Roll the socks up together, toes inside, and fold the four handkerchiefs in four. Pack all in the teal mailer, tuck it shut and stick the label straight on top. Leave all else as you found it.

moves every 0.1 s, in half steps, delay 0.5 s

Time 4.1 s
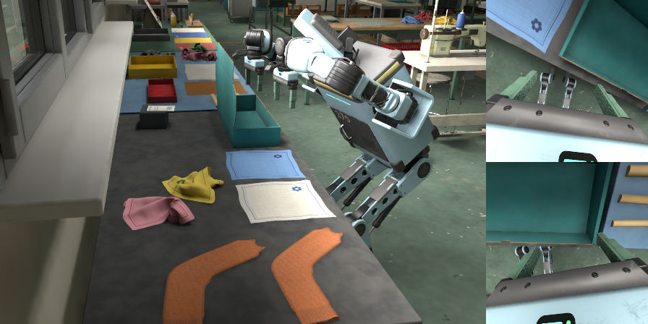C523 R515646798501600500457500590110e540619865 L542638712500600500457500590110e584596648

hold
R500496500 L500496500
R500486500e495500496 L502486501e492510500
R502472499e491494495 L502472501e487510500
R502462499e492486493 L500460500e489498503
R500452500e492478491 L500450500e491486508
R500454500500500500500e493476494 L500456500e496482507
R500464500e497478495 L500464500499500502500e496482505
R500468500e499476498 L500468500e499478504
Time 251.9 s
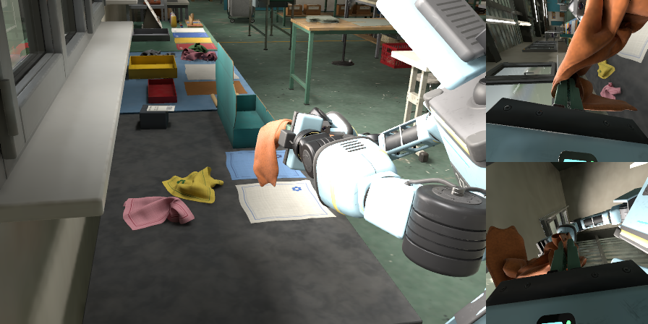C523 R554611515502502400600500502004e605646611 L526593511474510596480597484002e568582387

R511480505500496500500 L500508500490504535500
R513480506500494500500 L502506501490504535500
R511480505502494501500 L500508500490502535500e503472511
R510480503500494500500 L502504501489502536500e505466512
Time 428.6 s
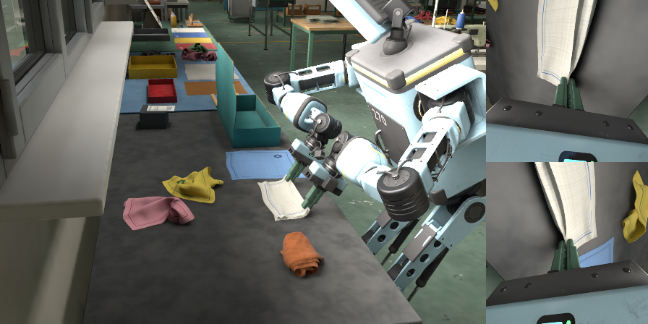C523 R540675617448585491417447485003e534617689 L549675570448585490583553515003e593627500

R502490501501500498510 L502492499501500498510
R506480502501500488500 L506482502503500488500
R510470503505500476510e495474509 L510470503505500476510
R512464501506500473500 L512462501505500470500
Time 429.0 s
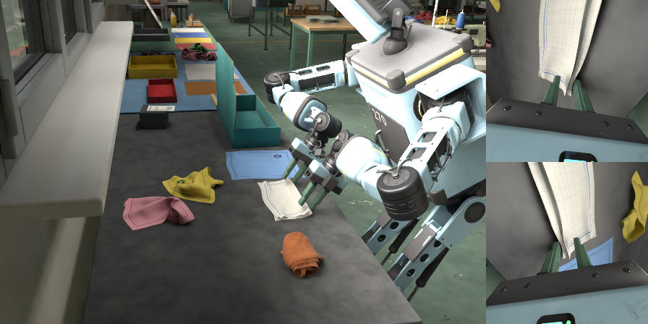C523 R540674617448585491417447485034e534616689 L549673570448585490583553515034e593626500

R513466500504502472500 L512464501504500472500
R506478493500514479500 L506472493504500480500
R498490487497528489500 L499482483503500488500
R492496483496534493500 L497486476502498492500
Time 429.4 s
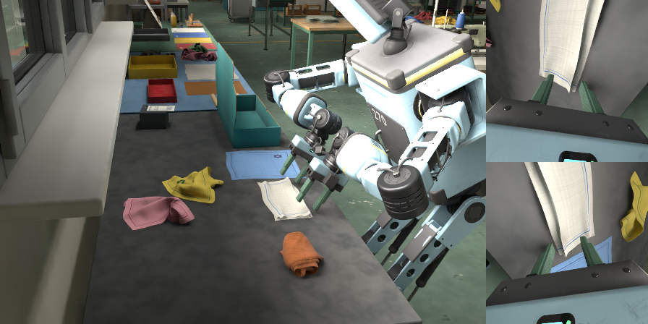C523 R541670617453588492413452485057e534613690 L550670570453588491586548516057e592623500

R493496481496534493500 L497484476502498492500
R492496483495534494500 L496484478502500492500
R492496483493534494500 L496486478502500492500
R490496483493534494500e501502482 L498486477500500494500
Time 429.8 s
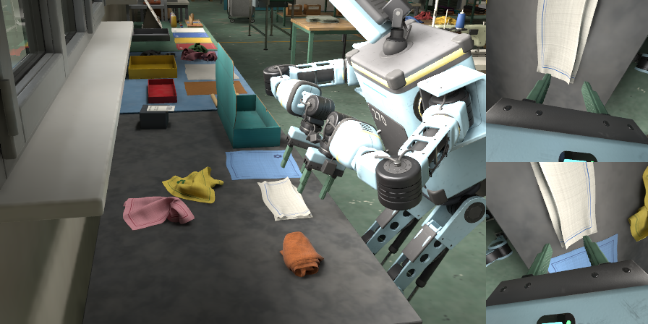C523 R543665617468595495406467488060e533611691 L552663570468594494593533517060e590619499

R491496481496534493500 L498484479500498494500
R493496481496534493500 L496484478502498492500
R492496483495534494500 L496486478502500492500
R492496483495534494500 L497486476500500492500
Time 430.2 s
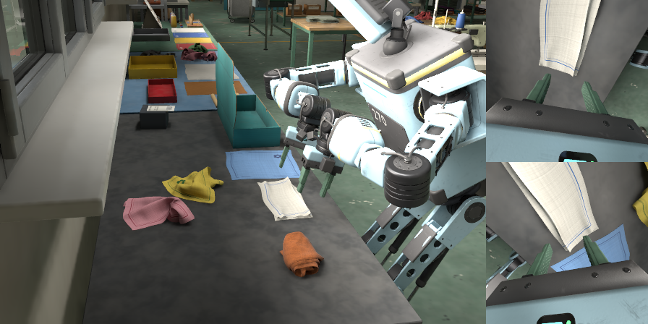C523 R542664613472596500405472513060e533613686 L551660565474596495595527518060e593616496

R493496481493534494500e500492485 L497484476500498494500
R493496481494532492500e498478485 L496484478502498494500
R492494483496532493500e498484485 L496486478502500492500
R493496481495534494500e501498484 L496486478502500492500e509484492
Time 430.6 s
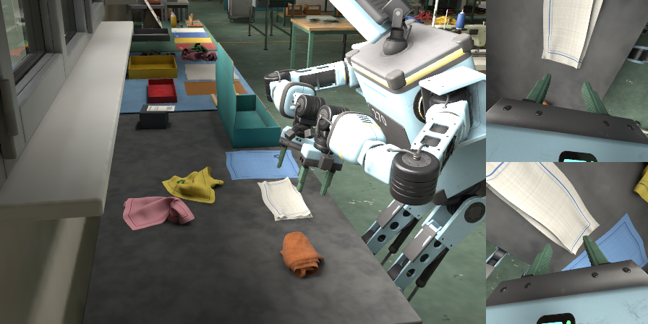C523 R540663609478597503410478538060e534614681 L551657560479598496596521519060e596613494

R493496481495534494500 L498484479500500492500
R491494481494534492500 L497482476500498494500
R493496481494534492500 L497486476502498494500
R493496481495534494500 L496486478502500492500
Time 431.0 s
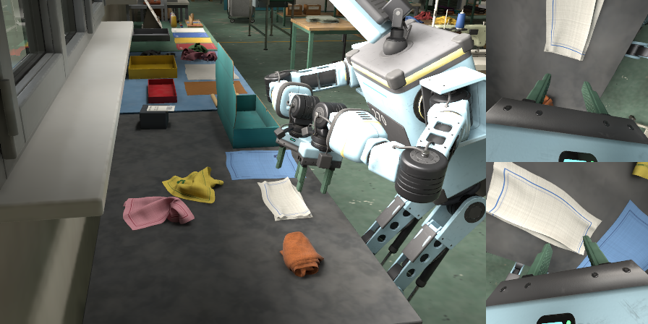C523 R538662605483598504422484561060e534613678 L550653555484599497597516520060e598610492

R493496481495534494500 L498484479502500492500
R493496481495534494500 L496484478500498492500
R494496479495534494500 L496486478500498492500
R491496481494534492500 L496486478502500494500
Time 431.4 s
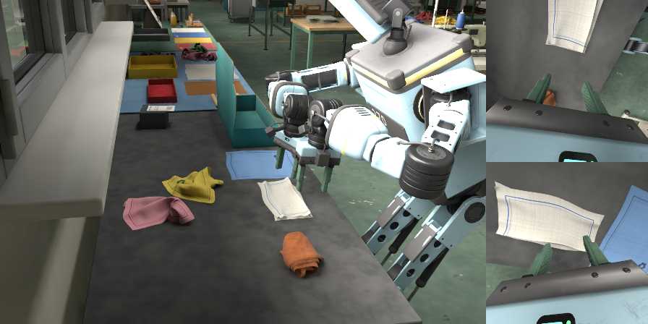C523 R536661601491599504442491581060e535613674 L549650550490600498597510521060e601607490

R493496481494530492500 L498486479502500494500
R497498489497518497500 L500490487
hold
hold
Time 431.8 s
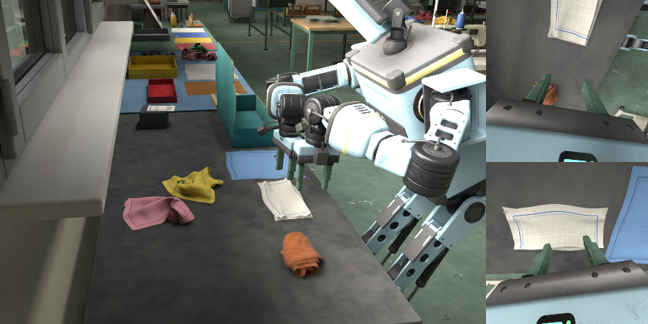C523 R535660596496600503465496594060e536615670 L548646545496600499598504521060e601606489

R500500500500500500500
R500504500
R501522498e502504501
R501542498e504514501
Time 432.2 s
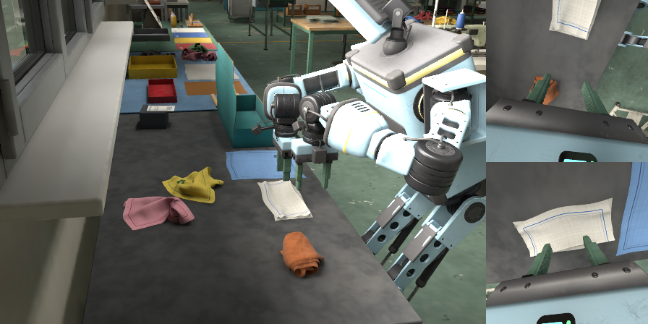C523 R534659593500600500482500598060e536616668 L548644541500600500598500522060e602605489

R502552499e506524502
R504554499e506528500
R503552497e508526502
R503550497e509524498
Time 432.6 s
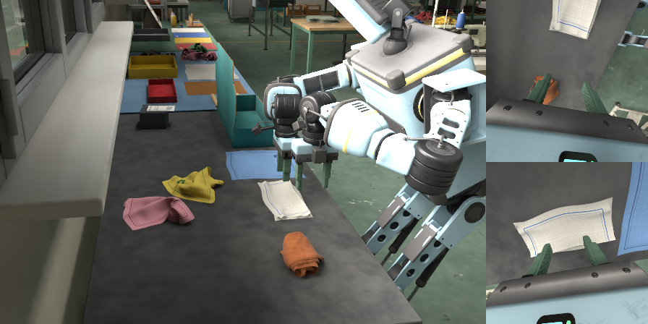C523 R534660593500600500483500598060e536616668 L548644541500600500598500521060e602605489

R502530499
hold
R500500500
R500500500
